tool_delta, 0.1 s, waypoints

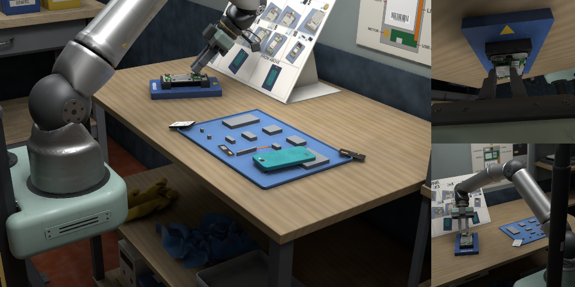R -51 467 1507, -65 75 -10, 14 -1 -99, 21. Camera 531, 0 42 91, 100 0 0

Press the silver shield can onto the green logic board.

R500500500500501499496
